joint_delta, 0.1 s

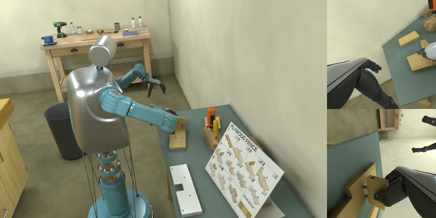R joints 66 19 -100 105 -3 -65 29, 491 8 72, 68 -26 -69, 39 92 4, 11, tips 15 34 124, 18 61 125, 4 60 124. L joints 35 38 -27 133 30 -103 45, 443 218 189, 0 0 -100, -100 0 0, 96, tips 15 12 123, 21 -106 124, 4 -106 125. Torso joints 332. Base. Camera -149 -1523 1055, 30 83 -47, 92 -38 -8

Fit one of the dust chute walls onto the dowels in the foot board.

R500500500502502499499489t508532485i502480491m501490494 L501500500499501500500500
